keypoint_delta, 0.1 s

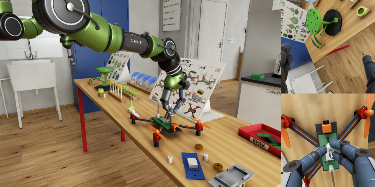R 122 265 691, -8 100 -4, -91 -8 -41, 3, tips 0 -11 146, 12 11 147, -12 9 147. L -390 83 1196, 21 70 68, -21 72 -66, 126, tips 0 75 145, 12 -74 147, -12 -74 147. Base. Camera 1148, 0 27 96, 100 1 0

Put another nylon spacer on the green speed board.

R499531500497499498505500502t500502499i500498499m500498499 L500500500500500500500500500 B500500500
